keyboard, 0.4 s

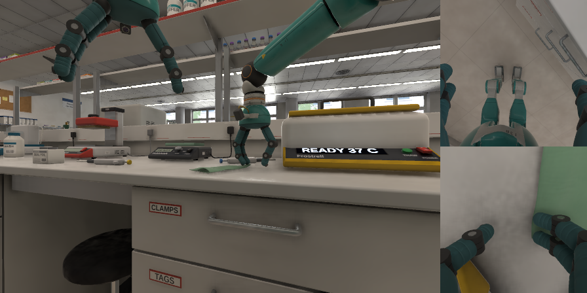R 94 38 508, 0 100 0, -77 0 64, 43, tips 0 -31 146, 12 29 147, -12 29 147. L -138 -103 275, 0 100 0, 90 0 44, 126, tips 0 75 145, 12 -74 147, -12 -74 147. Camera 64, 0 0 100, 100 0 0

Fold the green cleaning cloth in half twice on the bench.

R> a14 r20 s1 q14
